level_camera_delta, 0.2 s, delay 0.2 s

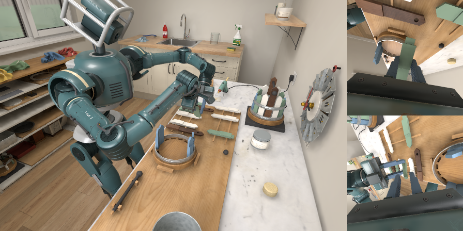R 97 408 750, 23 76 60, -28 65 -71, 24. L 120 469 810, -24 76 -60, 93 0 -37, 30. Base. Camera 1501, 1 53 85, 100 -2 0

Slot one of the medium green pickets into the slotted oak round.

R511536528500500500500 L500500500500500500491
